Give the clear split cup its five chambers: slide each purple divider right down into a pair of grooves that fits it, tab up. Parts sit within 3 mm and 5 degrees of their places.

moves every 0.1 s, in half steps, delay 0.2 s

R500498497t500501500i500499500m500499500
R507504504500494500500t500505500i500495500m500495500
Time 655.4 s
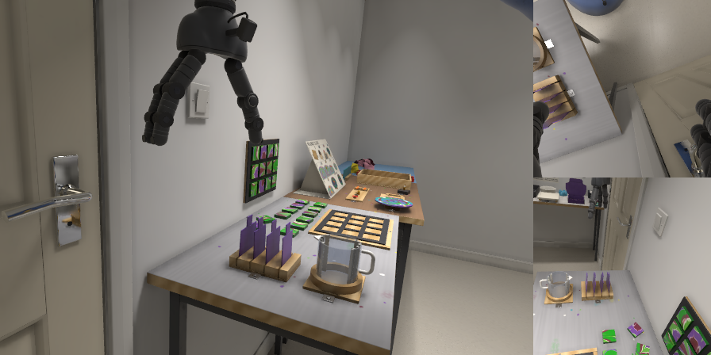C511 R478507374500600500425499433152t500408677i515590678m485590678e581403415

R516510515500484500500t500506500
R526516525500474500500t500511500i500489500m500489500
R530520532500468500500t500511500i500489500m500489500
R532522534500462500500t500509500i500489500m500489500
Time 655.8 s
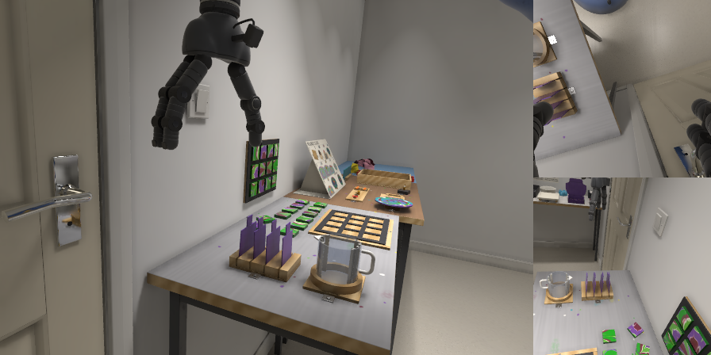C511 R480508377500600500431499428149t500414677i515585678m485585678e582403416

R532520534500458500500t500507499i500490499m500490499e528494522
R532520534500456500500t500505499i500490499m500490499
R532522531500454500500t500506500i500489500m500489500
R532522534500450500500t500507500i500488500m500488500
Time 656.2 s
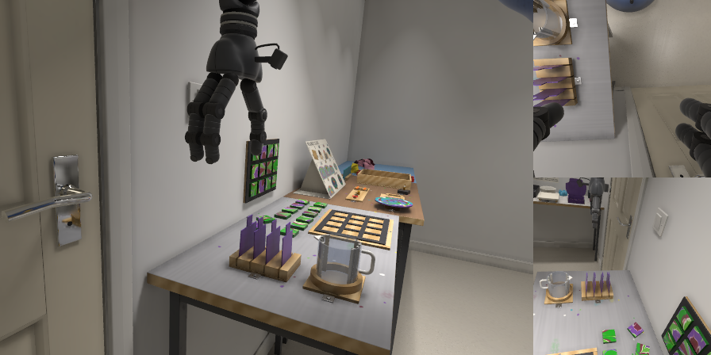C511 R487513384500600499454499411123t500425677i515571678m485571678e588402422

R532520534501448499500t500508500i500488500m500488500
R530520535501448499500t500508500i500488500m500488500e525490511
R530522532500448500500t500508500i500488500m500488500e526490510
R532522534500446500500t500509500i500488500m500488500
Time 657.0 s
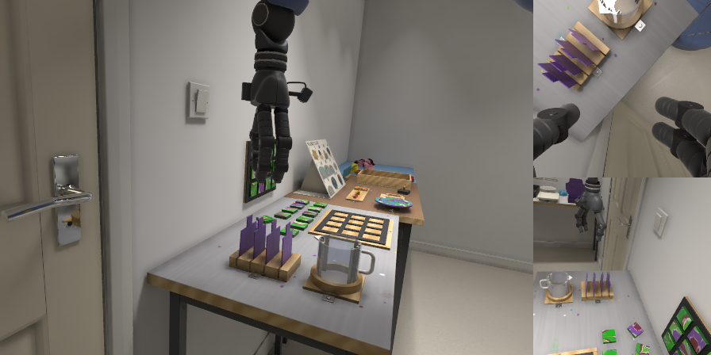C511 R500524400500600500529500404077t500443677i515543678m485543678e601399429

R530522532500450500500t500512500i500488500m500488500
R530520532500452500500t500512500i500488500m500488500
R532520534501452501500t500512500i500488500m500488500
R532522534503454500500t500512500i500490500m500490500
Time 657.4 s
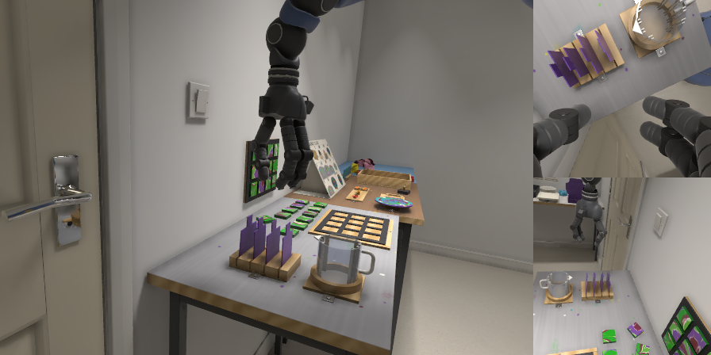C511 R507529407500600499563499423051t500456677i515530678m485530678e606397431

R532522534501458499500t500512500i500495500m500495500
R530522532500462500500t500512500i500496500m500496500e519500512
R532522534500468500500t500512500e523508523
R530518529500476500500t500506498i500493498m500493498e521526540
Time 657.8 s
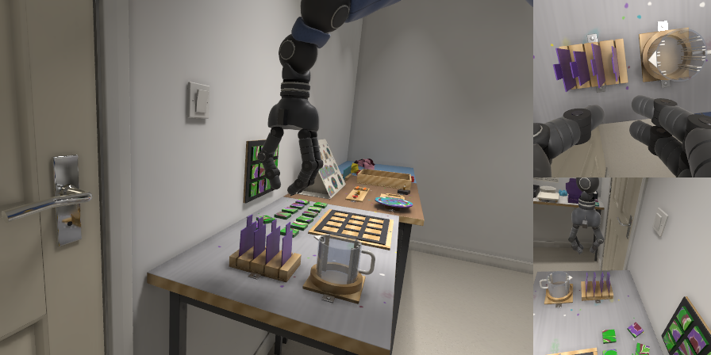C511 R514534415500600500585500447026t500471677i515519678m485519678e611396434

R526516525500488500500t500503500i500499500m500499500e518532543
R517510517t500507498i500495498m500495498e510520525
Rt500514495i500491496m500491496e502508510
Rt500501500i500500499m500500499
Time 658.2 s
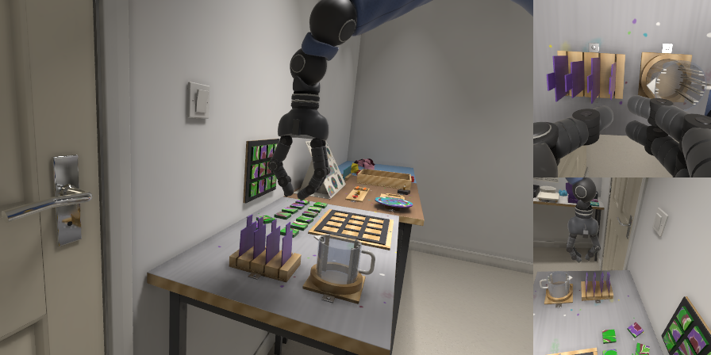C511 R520538422500600499592500460014t500479676i515515677m485515677e617400441

Ri500505502m500505502
hold
Rt500497502
hold
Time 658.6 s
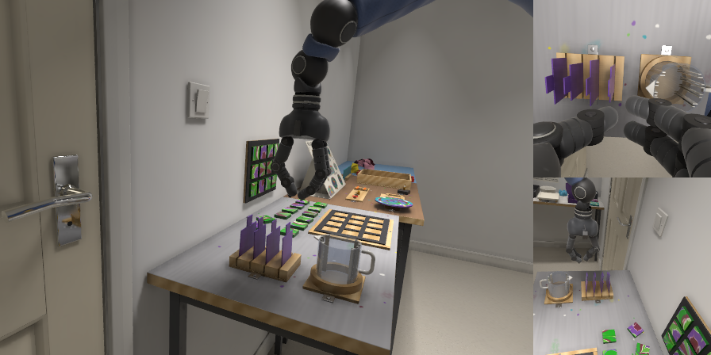C511 R520538422500600500592500460009t500483675i515515677m485515677e617400441

hold
R500496494
hold
hold
R500500500
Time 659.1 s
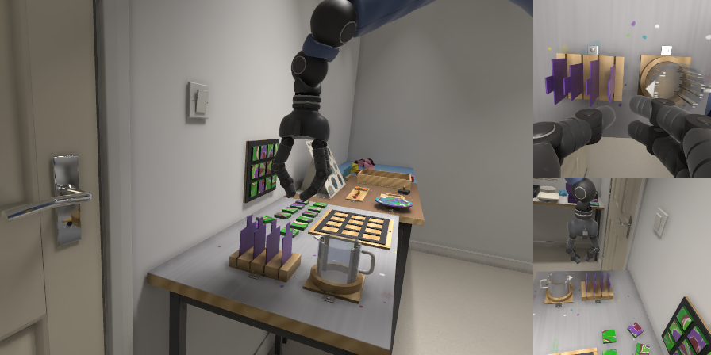C511 R520538422500600500592500460014t500481677i515517678m485517678e617400441

R497512503
R492528506
R486550509e472556537
R482564514500498500500e469572547
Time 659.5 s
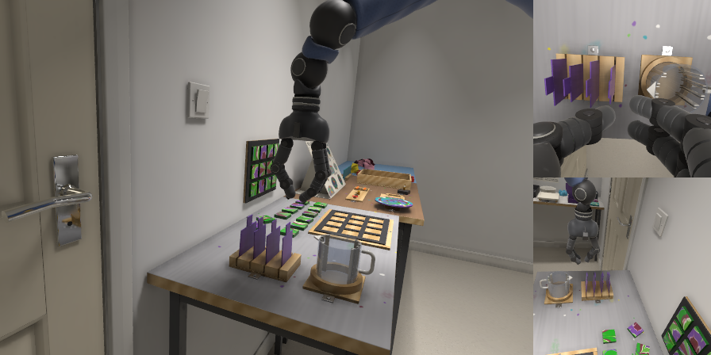C511 R520540423500600500592500460014t500481677i515517678m485517678e617401442

R487566515e470562537
R491554508
R497540500
R500528497
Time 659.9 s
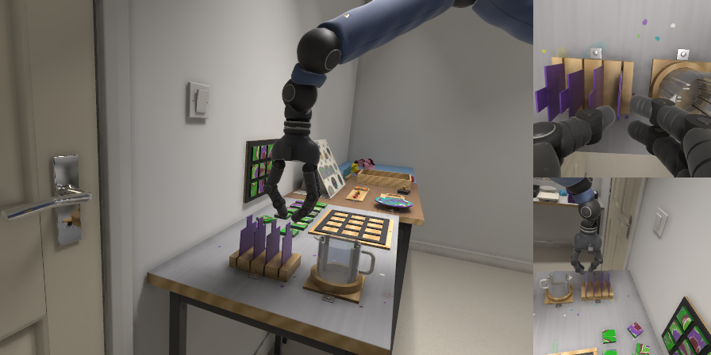C511 R516554426500600499592499460014t500481677i515517678m485517678e611412449

R500514497
hold
hold
Rt500505500i500496500m500496500
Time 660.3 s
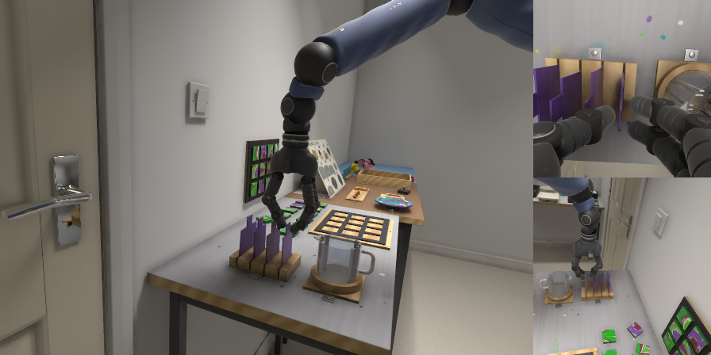C511 R516559426500600499592500460014t500481677i515517678m485517678e608416451

Ri500495500m500495500
Rt500505500i500495500m500495500
Rt500505500i500494500m500494500
Rt500505500i500495500m500495500
Rt500505500i500494500m500494500
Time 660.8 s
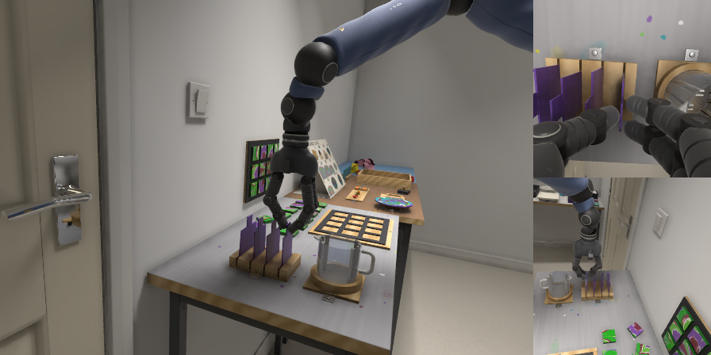C511 R516559426500600499592500460004t500486677i515513678m485513678e608416451

Rt500503499i500498499m500498499
Rt500507496i500495497m500495497
Rt500511494i500492496m500492496
Ri500492496m500492496
Rt500511495i500491496m500491496
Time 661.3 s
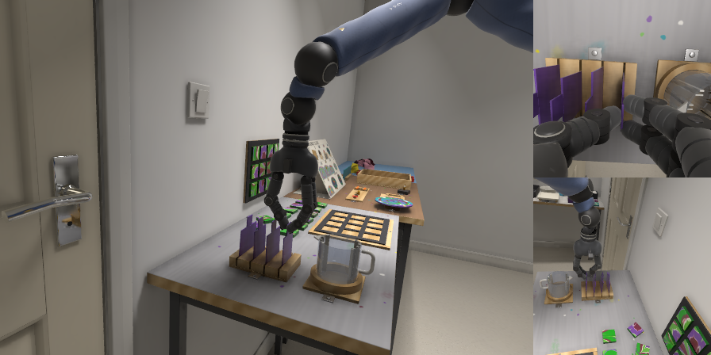C511 R516559426500600499592500460000t500489677i515510678m485510678e608416451

R500494497
R501476499
R503452497
R501422496e526460480
R501400496e528448471
R500388497e534446468
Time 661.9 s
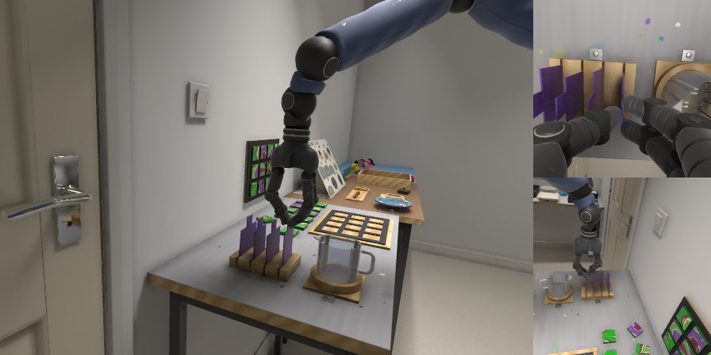C511 R516554426500600499592500460000t500490676i515509678m485509678e610414450

R502390494501504499500
R518418486500528497500
R533452475499554499500
R539482471499570499500e534510525
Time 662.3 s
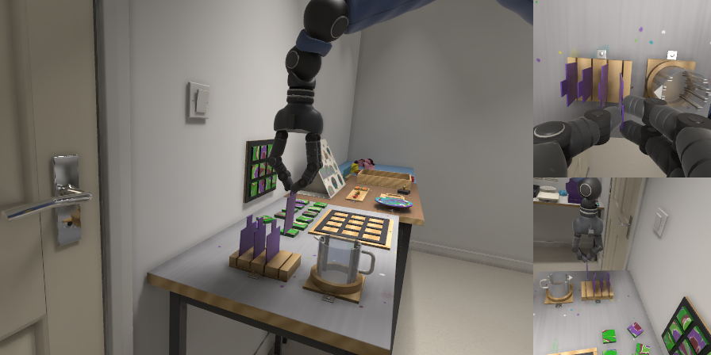C511 R517532426500600500591500460000t500490676i515509678m485509678e618402443

R538494469497576497500e529516528
R535498470496578499500e526520531
R534498471496578499500e526522531
R535498472497578497500e526524531
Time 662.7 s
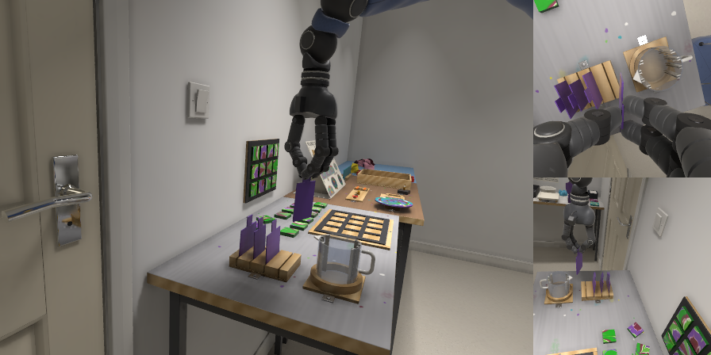C511 R524526421500600498564499423000t500490676i515509678m485509678e626402447

R535498472497578497500e526524528
R537498471497580497500e529522528
R538500469497578497500e530522527
R542508468496564499500e528522525
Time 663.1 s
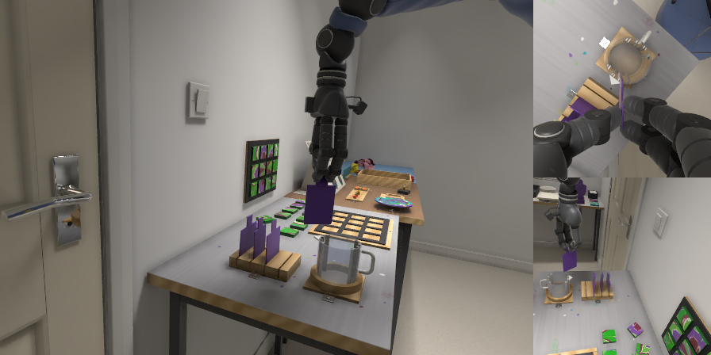C511 R532526415499600496511496401000t500490676i515509678m485509678e632406453

R539516468497548500500
R526526477499528499500
R509532490
R500522497
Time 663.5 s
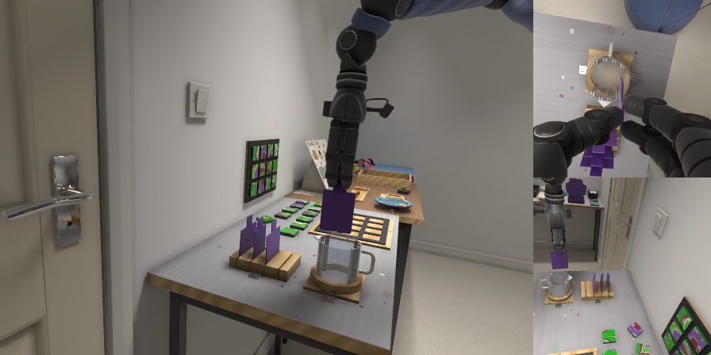C511 R540528409497600495464494407000t500490676i515509678m485509678e638410458

R500506497
hold
hold
hold
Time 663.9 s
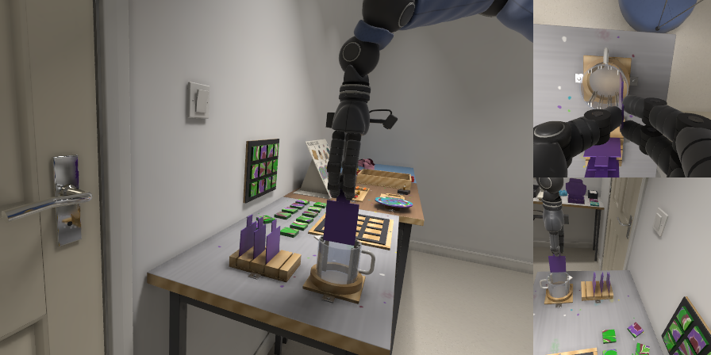C511 R541533409498600494460494408000t500490676i515509678m485509678e636412459

hold
R498498496
R498498496
hold
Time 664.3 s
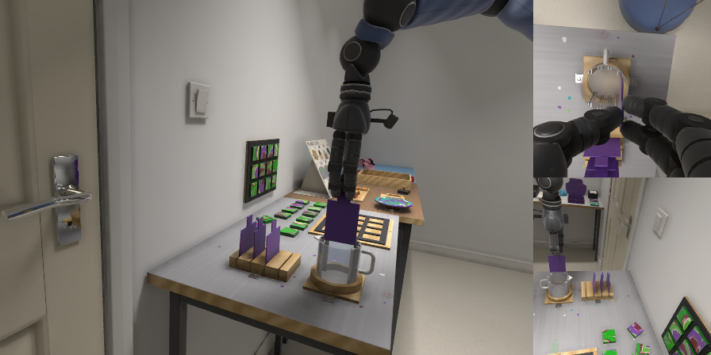C511 R542533408498600494461494408000t500490676i515509678m485509678e637412459

hold
R499498501500504500500
R498500506500506500500
R497504503
R499508499
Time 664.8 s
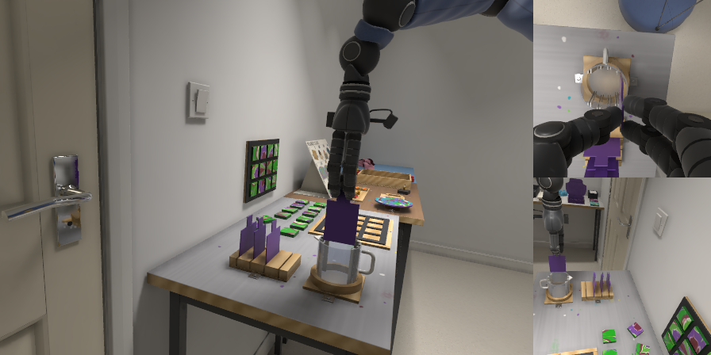C511 R541533409498600494460494409000t500490676i515509678m485509678e636413459

R500508497
R501508496
R501510496501502501500
R500510497
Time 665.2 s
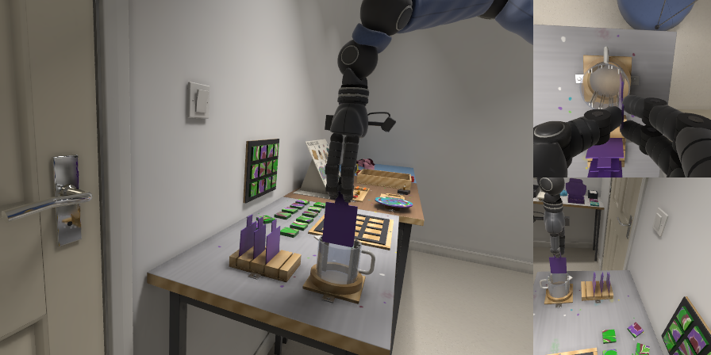C511 R541535409498600494458494409000t500490676i515509678m485509678e636414460

R500504497500500500500
hold
hold
hold
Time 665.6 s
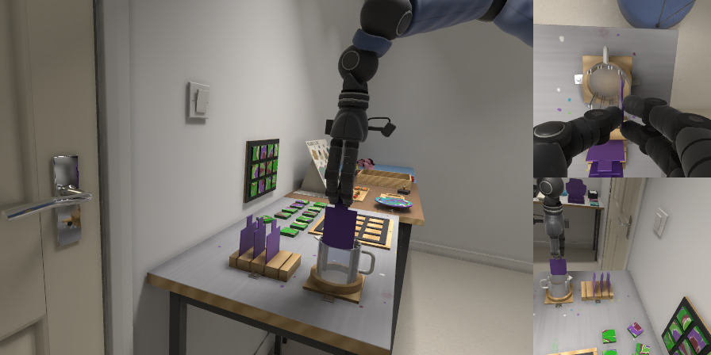C511 R541537409497600495458494410000t500490676i515509678m485509678e635415461

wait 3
R501516496
R501538496e485518508
R501562496503500500500
R500574497
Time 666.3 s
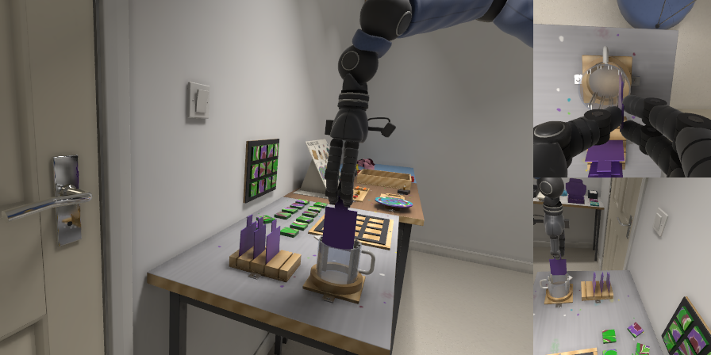C511 R541538409497600494458494410000t500490676i515509678m485509678e635416461

R500572494
R501560496501500499500t500508497i500494498m500493498e472536513
R501534496t500503499i500498499m500498499e483518504
R498512496t500499500i500501500m500501500
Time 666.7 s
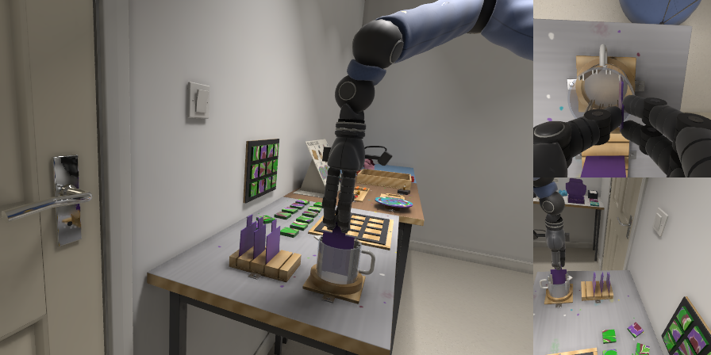C511 R541553409498600496458495409000t500490676i515509678m485509678e628423464

R500498497t500498500i500502500m500502500
R501494499t500497500i500503500m500503500
R500490497t500496500i500504500m500504500
R500486497t500494500i500506500m500506500
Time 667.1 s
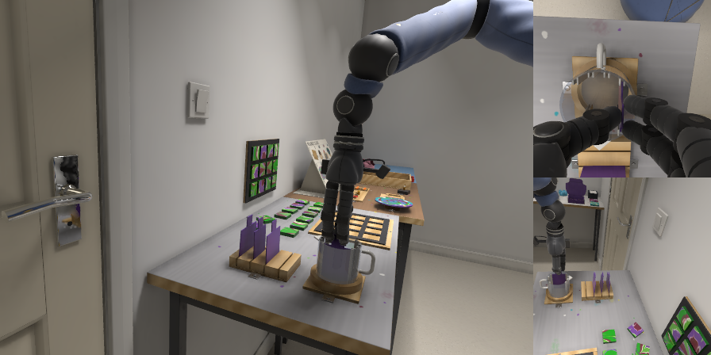C511 R541558409498600496458496409000t500488677i515511678m485511678e626425464

R500488497
Rm500503500
hold
Rt500499500
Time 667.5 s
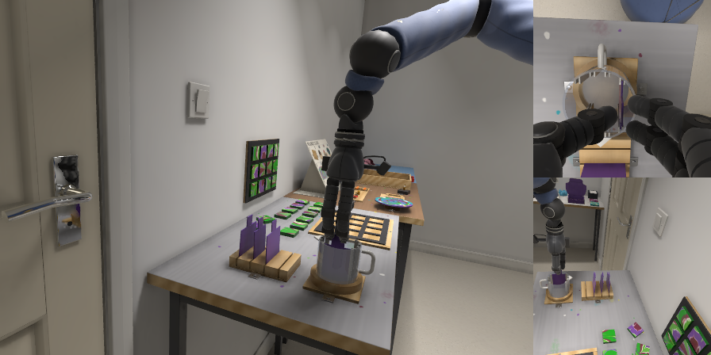C511 R541556409498600496458496409011t500483677i515516678m485516678e627424464

R500494497
R496480499
R490466502501494501500
R474466514501474501500
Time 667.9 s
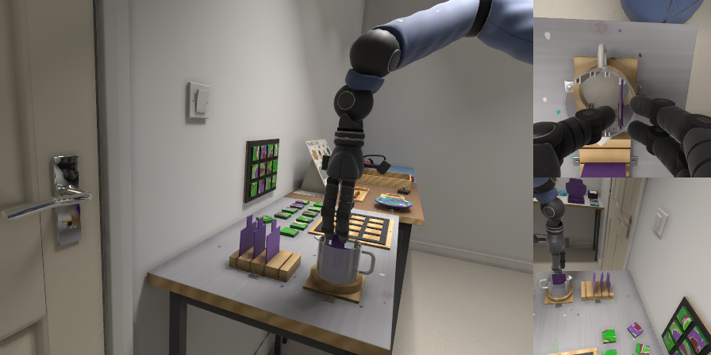C511 R541555409498600496458496409014t500481677i515517678m485517678e627424464

R456476525501452501500e484484485
R447490530501438499500e469484481
R448496529503432500500e465488479
R455500527501430501500e469492481
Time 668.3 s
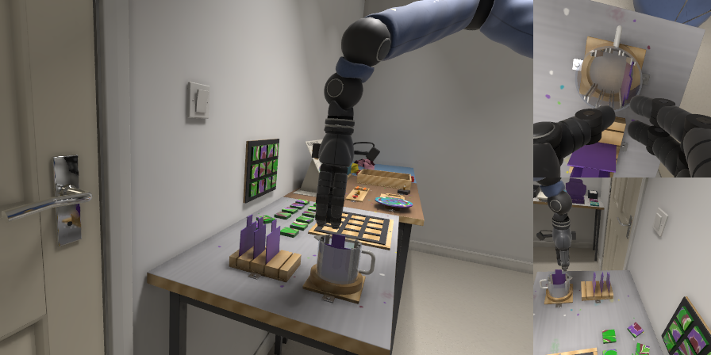C511 R535549413499600496481496402014t500481677i515517678m485517678e626420462

R457498524503428503500
R460500524503428503500
R457500524503430503500e466490478
R456500525503430500500e464486474
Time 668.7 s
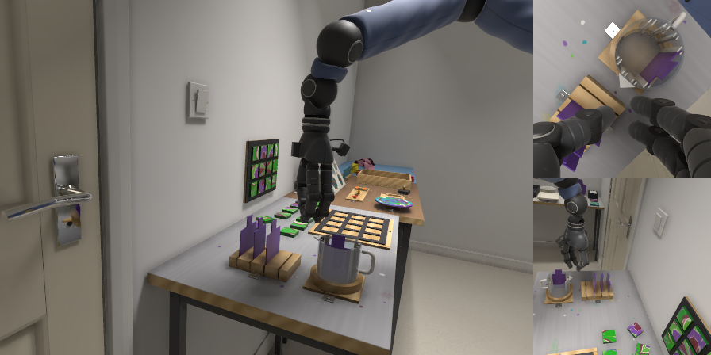C511 R525550419500600497532497405014t500481677i515517678m485517678e619417457

R455498524503430500500e463488472
R453498525503432503500e466492475
R455498527503438503500e467494476
R463500521501454501500e471498482
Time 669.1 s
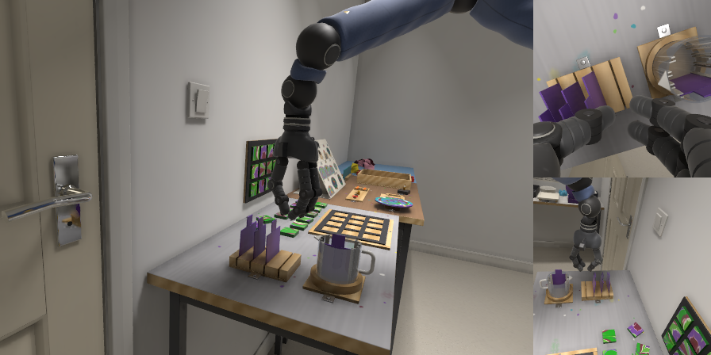C511 R515550425501600499575498434014t500481677i515517678m485517678e611415451

R473500516501470501500
R483498507501484501500
hold
hold
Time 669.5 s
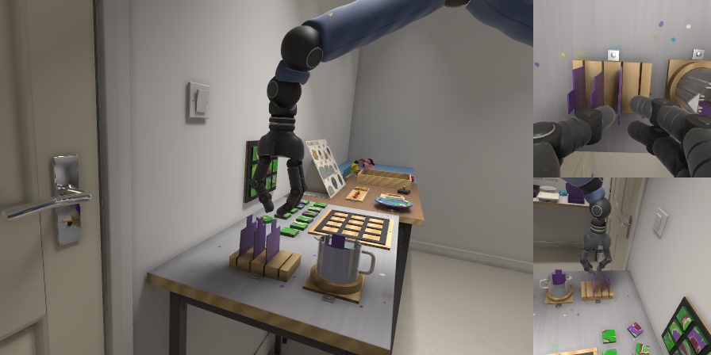C511 R508550430500600499591499459014t500481677i515517678m485517678e606413447

hold
R501516499
R501536499
R501542499
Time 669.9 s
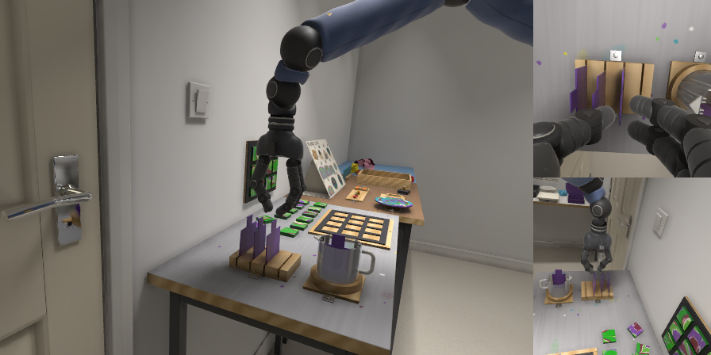C511 R508550430500600500592500460014t500481677i515517678m485517678e605413446

R500532497
R500516497
hold
hold
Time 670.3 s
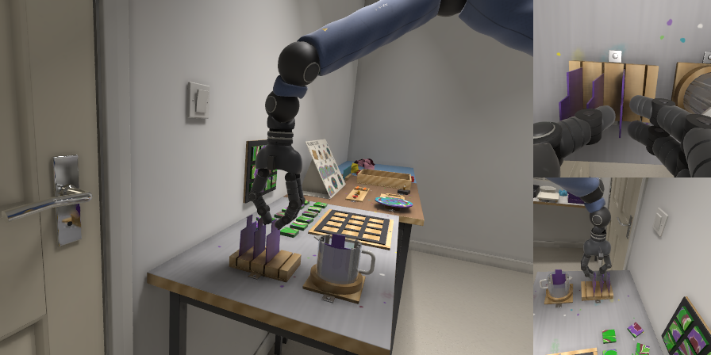C511 R508559430500600500592500460014t500481677i515517678m485517678e603418449

Rt500505500i500495500m500495500
R500498497
Rt500505500i500495500m500495500
Rt500505500i500495500m500495500
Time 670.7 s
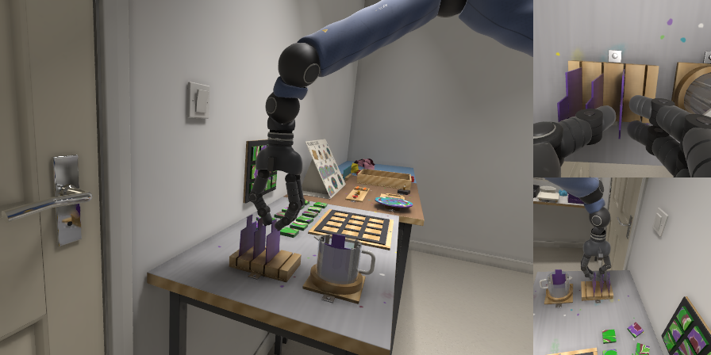C511 R508559430500600500592500460010t500483677i515516678m485516678e603418449

Rt500505500i500495500m500495500
Rt500505500i500495500m500495500
Rt500502499i500499499m500498499
Rt500506496i500496497m500495497
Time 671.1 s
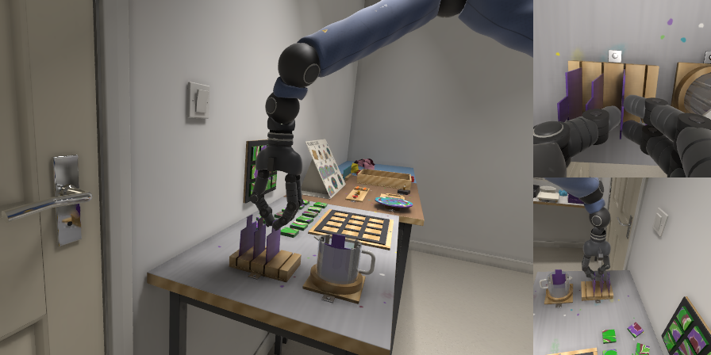C511 R508559430500600500592500460000t500488677i515511678m485511679e603418449

Rt500510495i500493496m500492496
Rt500511495i500492496m500492496
Ri500492497
R500488497m500492497
R501470496
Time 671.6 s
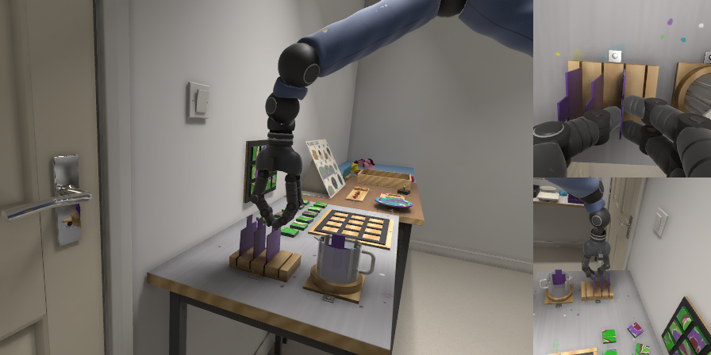C511 R508559430500600500592500460000t500489676i515510677m485509678e603418449

R503444497e518470486
R503418497e524456479
R500400497e528450474
R500394497e528450474
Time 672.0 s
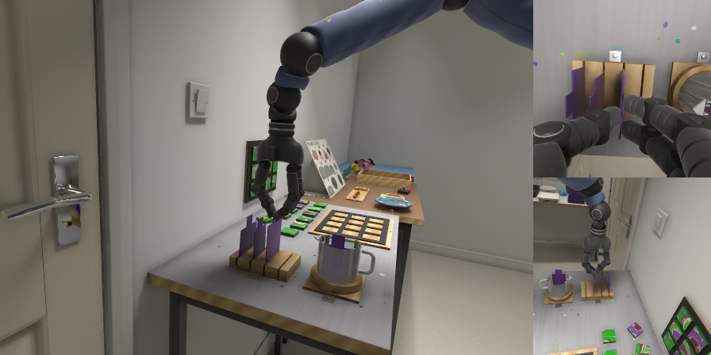C511 R508551430500600500592500460000t500490676i515510677m485509678e605414447

R508400494500506500500e533458478
R523416489500522500500e541468491
R539442484499540499500e544484507
R551470481497558497500e544502526
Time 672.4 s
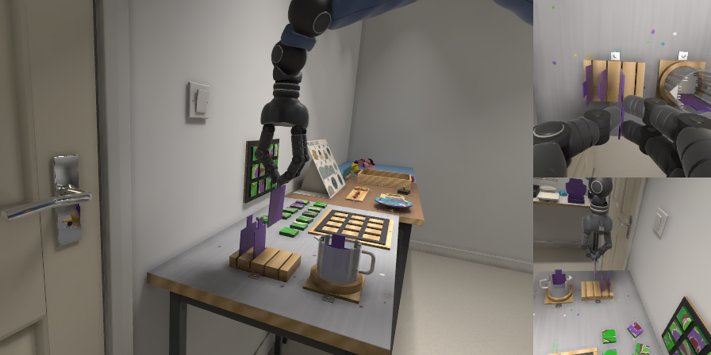C511 R510530430499600500590501457000t500490676i515510677m485509678e612403442

R554494478497570497500e540516536
R551500479497574497500e539522537
R548498479499572499500e537522533
R546498479499572499500e539522532
